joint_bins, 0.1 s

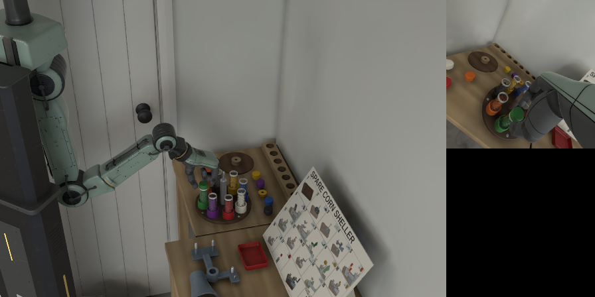R joints 56 -2 128 7 -88 -9, 368 -341 118, 2 -2 -100, 72 -70 3, 24, tips 19 26 148, 20 84 150, 8 53 80, -14 51 70. Torso joints 667. Base. Camera -1024 -1097 1415, 72 36 -59, 45 -89 1

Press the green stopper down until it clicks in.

129 127 134 129 123 128 53 128 129 128 128 128 128 128 128 128 128 127 130 128 128 128 128
